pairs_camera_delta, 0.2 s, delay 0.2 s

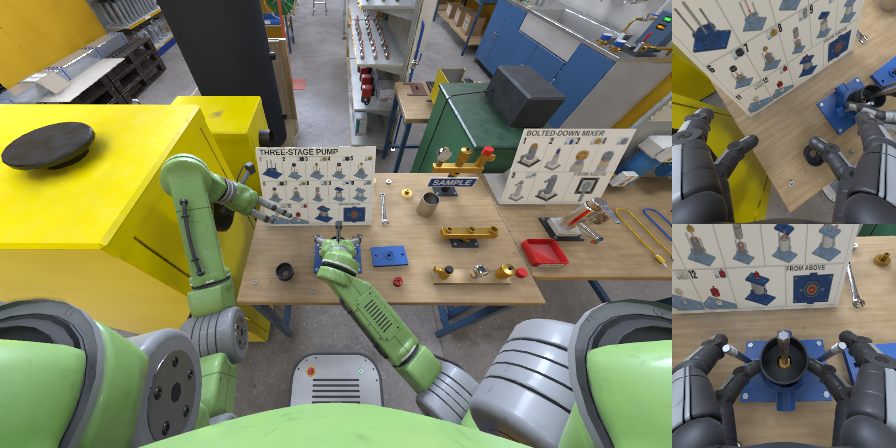R 6 59 731, 0 -17 99, 100 0 0, 124, tips 18 -71 146, 18 70 146, -18 34 147, -18 -34 147. L -213 -50 667, 29 16 94, 82 47 -33, 126, tips 18 85 141, 18 -84 142, -18 -39 147, -18 39 147. Base. Head 0 55. Camera 749, 0 -57 -82

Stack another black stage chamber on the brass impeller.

R: position x=+0 y=+1 z=+4 rotation rx=-1.8 ry=+0.3 rz=-0.2 thumb thumb_x=+0 thumb_y=+0 thumb_z=+0 index index_x=+0 index_y=-1 index_z=+0 middle middle_x=+0 middle_y=-10 middle_z=-1 ring ring_x=+0 ring_y=+10 ring_z=-2 | L: position x=+0 y=+0 z=+0 grip=-1 thumb thumb_x=+0 thumb_y=+1 thumb_z=+0 index index_x=+0 index_y=-1 index_z=+0 middle middle_x=+0 middle_y=+0 middle_z=+0 ring ring_x=+0 ring_y=+0 ring_z=+0 | base forward=+0 left=+0 turn_left=+0.0
